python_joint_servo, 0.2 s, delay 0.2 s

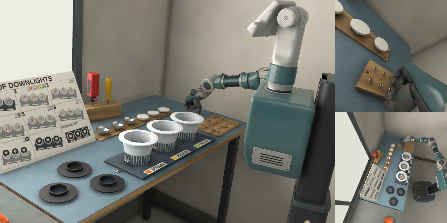R joints 64 85 -81 65 76 -40 16, 476 -695 13, -8 -14 -99, 88 -47 0, 7, tips 17 31 107, 18 63 108, 7 43 74, -10 40 66, -22 39 59. Torso joints 642. Base. Camera 2 1110 664, 30 -89 -33, -93 -35 9
arm.servo_j([1.120, 1.479, -1.406, 1.141, 1.320, -0.690, 0.277])
arm.gripper.move(0.007)
arm.move_thumb(0.017, 0.031, 0.107)
arm.move_index(0.018, 0.063, 0.108)
arm.move_middle(0.007, 0.043, 0.074)
arm.move_ring(-0.010, 0.040, 0.066)
arm.move_little(-0.022, 0.039, 0.059)
torso.move(0.642)
base.move(0.000, 0.000, 0.000)

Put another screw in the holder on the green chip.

arm.servo_j([1.119, 1.477, -1.406, 1.137, 1.321, -0.688, 0.276])
arm.gripper.move(0.001)
arm.move_thumb(0.017, 0.036, 0.107)
arm.move_index(0.018, 0.058, 0.108)
arm.move_ring(-0.010, 0.041, 0.065)
arm.move_little(-0.021, 0.039, 0.059)
